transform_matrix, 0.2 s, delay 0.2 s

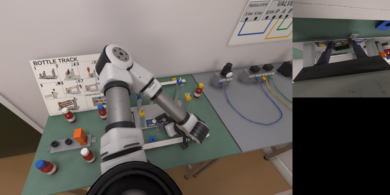R 570 -190 32, 66 22 -72, -33 95 -1, 65. Base. Camera 247 -17 625, 64 -14 -75, -21 -98 0
matrix: -0.674 -0.325 0.663 0.570 -0.238 0.946 0.221 -0.190 -0.699 -0.009 -0.715 0.032; gripper: 0.065
base: 0.000 0.000 0.000

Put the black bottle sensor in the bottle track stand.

matrix: -0.750 -0.524 0.403 0.552 -0.467 0.852 0.239 -0.166 -0.468 -0.009 -0.884 0.125; gripper: 0.056
